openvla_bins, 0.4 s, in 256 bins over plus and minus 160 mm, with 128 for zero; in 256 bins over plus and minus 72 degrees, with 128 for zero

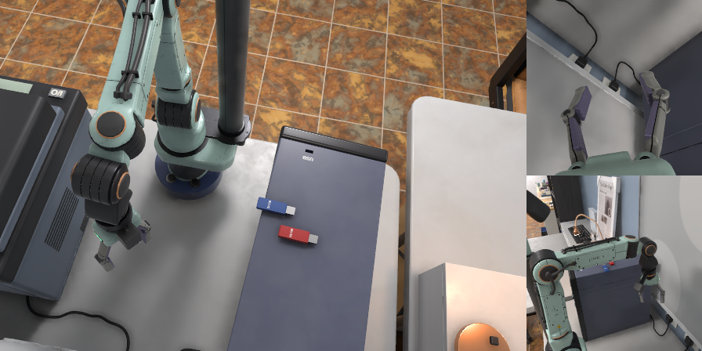R -205 110 610, -14 52 84, 69 -55 47, 55. Camera 979, 8 -41 -91

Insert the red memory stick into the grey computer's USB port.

156 109 108 112 179 158 152
